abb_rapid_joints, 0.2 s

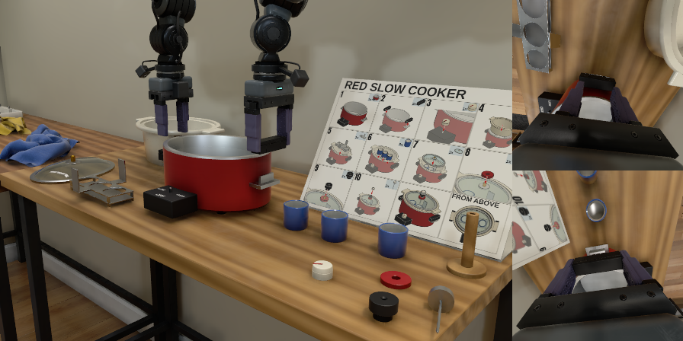R joints 76 59 -109 116 -65 -20 50, 352 -294 155, 0 0 -100, -100 -6 0, 79. L joints 84 6 -120 103 -61 -13 99, 337 14 141, 1 1 -100, 100 6 1, 50. Torso joints 698. Base. Camera -361 -991 369, 67 69 -26, 72 -70 0
T_ROB_R: MoveAbsJ [75.9,59.0,-108.9,115.9,-64.6,-19.5,50.4], vmax, fine, tool0;
T_ROB_R: g_MoveTo 79.0;
T_ROB_L: MoveAbsJ [83.7,6.3,-120.4,103.1,-61.1,-13.2,98.6], vmax, fine, tool0;
T_ROB_L: g_MoveTo 49.5;
Set_torso [698.0];
Set_base [0.0,0.0,0.0];

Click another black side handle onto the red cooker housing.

T_ROB_R: MoveAbsJ [74.9,58.4,-109.1,114.8,-63.4,-20.1,49.7], vmax, fine, tool0;
T_ROB_R: g_MoveTo 66.0;
Set_base [0.1,0.2,0.0];
